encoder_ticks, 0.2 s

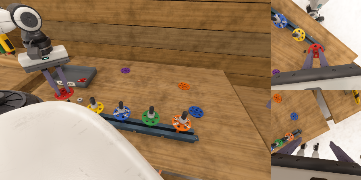R joints 117 15 -98 71 -65 98 -124, 503 -70 293, 0 0 -100, 0 -100 0, 128. L joints 68 136 -68 124 107 -86 74, 150 536 177, 0 0 -100, -99 12 0, 23. Torso joints 338. Base. Head 49 42. Camera 125 63 514, 49 56 -67, 75 -66 0
3384,2222,934,2856,1309,3165,633,128,2820,3598,1277,3464,3261,1066,2886,23,338,0,0,2048,2605,2526

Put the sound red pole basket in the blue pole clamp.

3384,2223,934,2856,1309,3165,633,128,2821,3595,1238,3475,3237,1100,2891,0,338,0,0,2048,2605,2526
